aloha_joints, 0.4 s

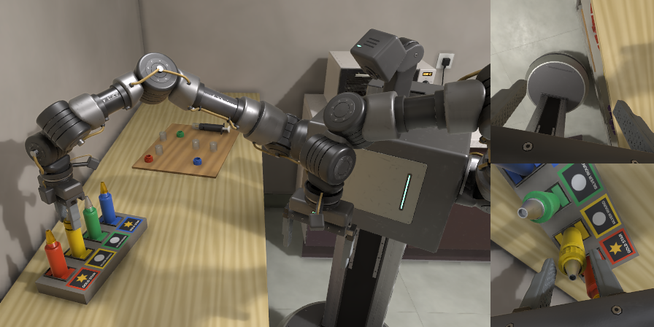R joints -45 136 13 65 -63 45 106, 518 -630 146, 0 0 -100, 10 100 0, 43. L joints 138 -5 -105 105 -56 41 -154, 384 -45 214, 0 0 -100, 0 -100 0, 110. Torso joints 621. Base. Camera 966 117 742, -76 -43 -49, -50 87 1
[2.404, -0.086, -1.832, 1.835, -0.986, 0.709, -2.686, 1.00, -0.784, 2.370, 0.220, 1.138, -1.106, 0.784, 1.846, 0.39, 0.621, 0.000, 0.000, 0.000]

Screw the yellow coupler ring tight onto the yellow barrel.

[2.404, -0.085, -1.832, 1.836, -0.986, 0.708, -2.686, 1.00, -0.732, 2.434, 0.020, 1.217, -0.858, 0.860, 1.096, 0.39, 0.621, 0.000, 0.000, 0.000]
